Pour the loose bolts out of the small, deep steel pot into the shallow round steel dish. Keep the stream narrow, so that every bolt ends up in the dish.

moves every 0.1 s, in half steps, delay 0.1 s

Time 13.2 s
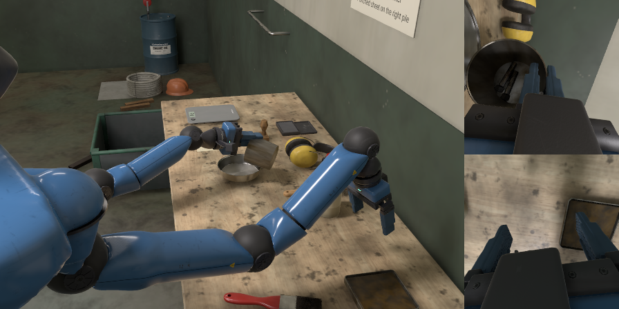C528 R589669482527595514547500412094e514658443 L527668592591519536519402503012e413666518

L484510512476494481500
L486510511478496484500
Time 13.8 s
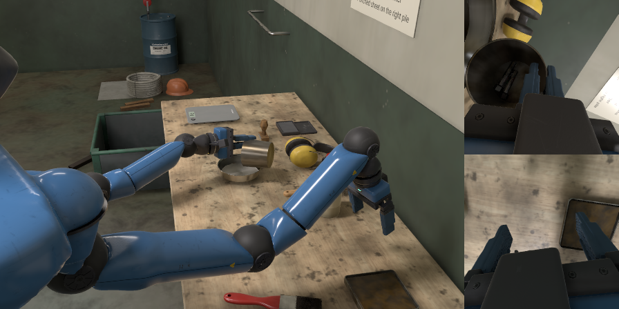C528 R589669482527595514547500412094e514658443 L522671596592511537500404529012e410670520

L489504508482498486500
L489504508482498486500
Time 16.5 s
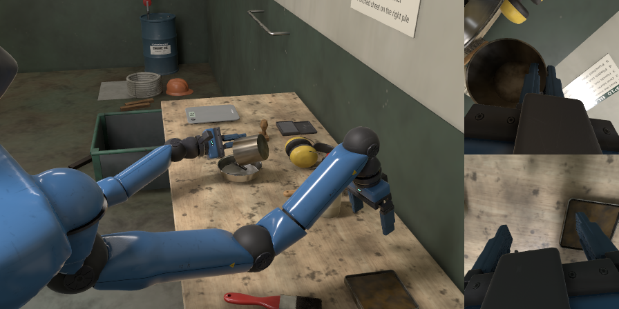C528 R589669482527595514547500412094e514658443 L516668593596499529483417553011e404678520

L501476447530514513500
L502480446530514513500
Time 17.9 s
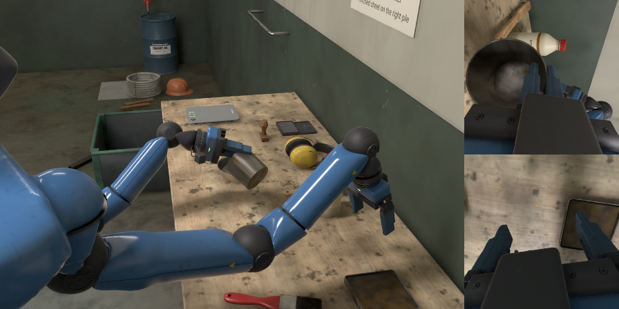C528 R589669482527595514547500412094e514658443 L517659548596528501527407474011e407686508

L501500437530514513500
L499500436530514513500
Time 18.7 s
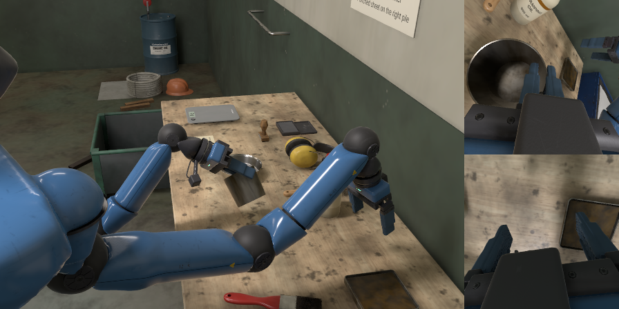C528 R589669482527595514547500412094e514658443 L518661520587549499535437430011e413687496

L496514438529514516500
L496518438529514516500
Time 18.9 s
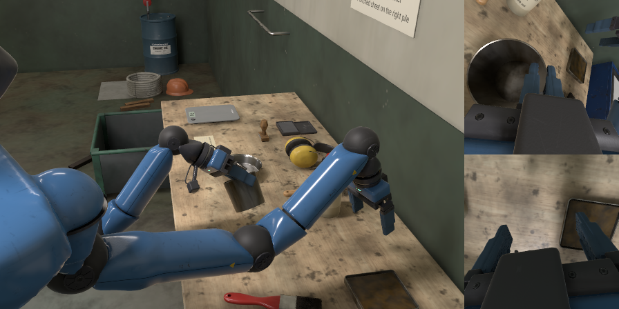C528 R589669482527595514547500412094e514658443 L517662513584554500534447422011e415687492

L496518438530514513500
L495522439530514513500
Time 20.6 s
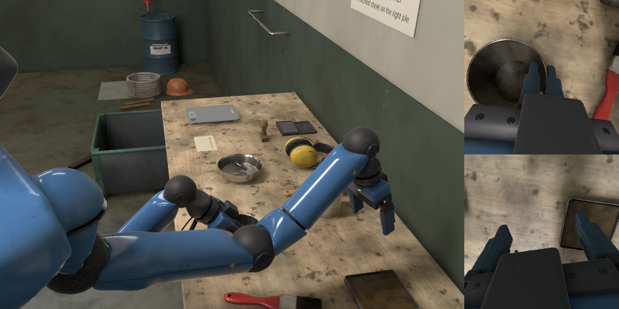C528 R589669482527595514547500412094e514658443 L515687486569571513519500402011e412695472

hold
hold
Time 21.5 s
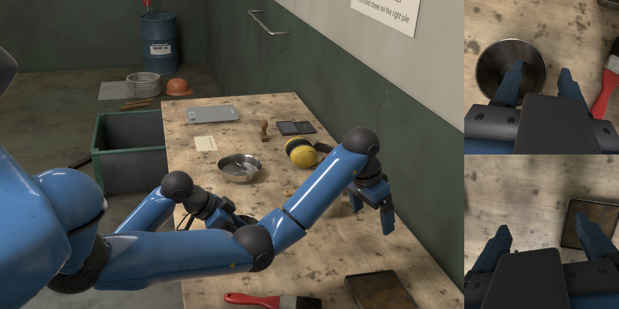C528 R589669482527595514547500412094e514658443 L513683486569571513519500402052e413695472

L446426491501500502540
L453438490501500502528
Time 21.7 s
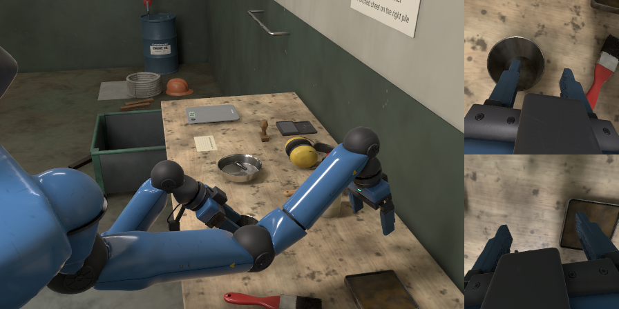C528 R589669482527595514547500412094e514658443 L507674485570571513519500402066e414693472

L468456494
L480474497
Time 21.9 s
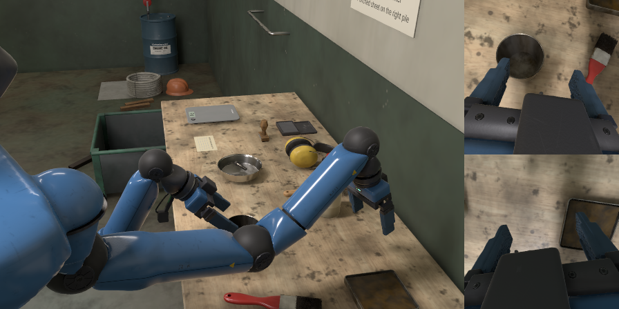C528 R589669482527595514547500412094e514658443 L502667484569571513519500402092e416691471

hold
hold
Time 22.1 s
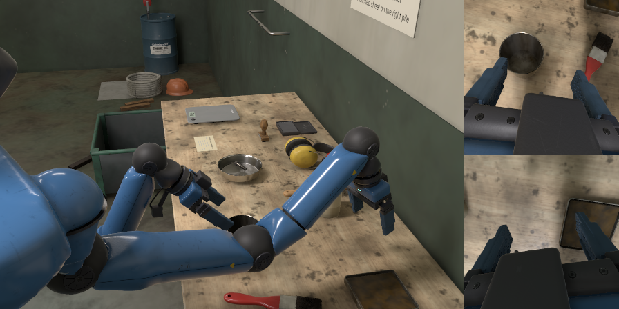C528 R589669482527595514547500412094e514658443 L500664483569571513519500402094e417691471

hold
L500498500
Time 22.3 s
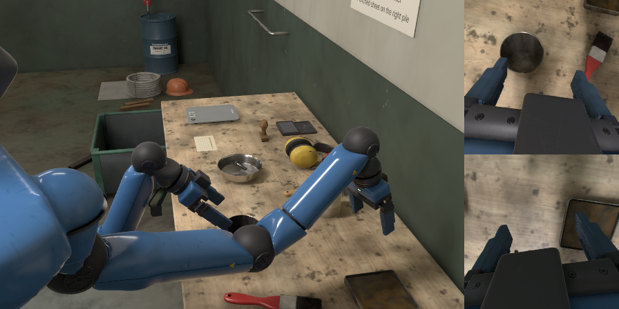C528 R589669482527595514547500412094e514658443 L500664483569571513519500402094e417690471

hold
hold
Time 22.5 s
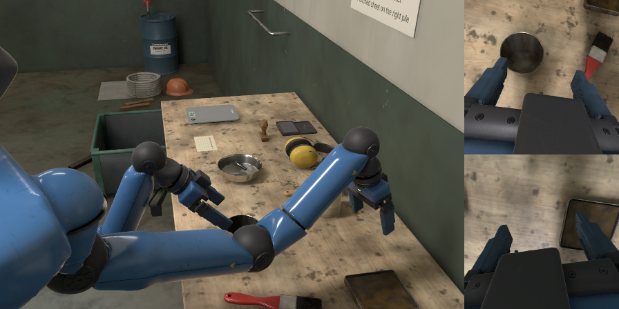C528 R589669482527595514547500412094e514658443 L500664483569571513519500402094e417690471

hold
hold
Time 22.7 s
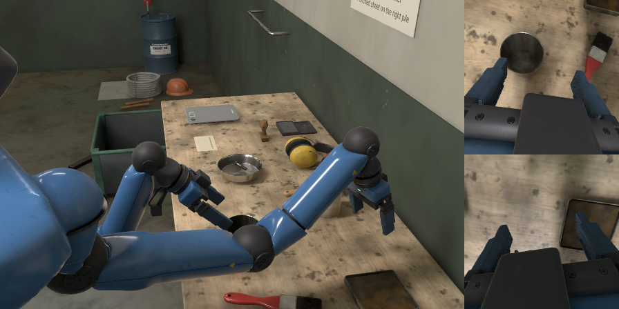C528 R589669482527595514547500412094e514658443 L500664483569571513519500402094e417690471

hold
hold
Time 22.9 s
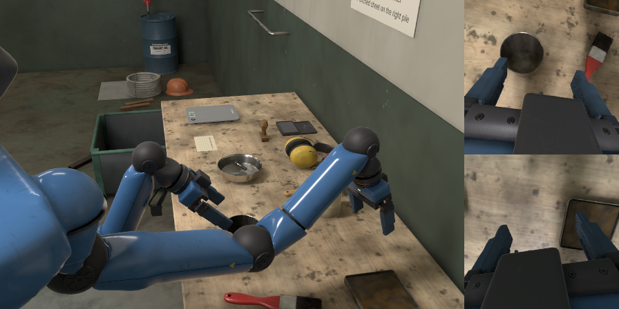C528 R589669482527595514547500412094e514658443 L500664483569571513519500402094e417690471

done
